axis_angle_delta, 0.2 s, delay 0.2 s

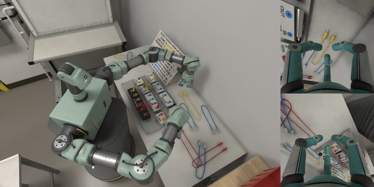R 506 38 178, 0 0 -100, -89 45 0, 29, tips 0 -22 147, 19 11 147, -19 11 147. L 557 481 112, 0 0 -100, -5 100 0, 29, tips 0 22 133, 20 -11 132, -19 -11 133. Base. Camera 419 -317 1044, -15 55 -82, 96 27 0

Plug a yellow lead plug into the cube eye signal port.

right position: 0.0 0.0 0.0; gripper: 2.9; index: 0.0 0.0 0.0; middle: 0.0 0.0 0.0
left position: 0.0 -0.1 -9.1; rotation: -0.01 0.04 1.00 2.8; thumb: 0.0 0.0 0.0; index: 0.0 0.0 -0.1; middle: 0.0 0.0 0.0
base: 0.0 0.0 0.0
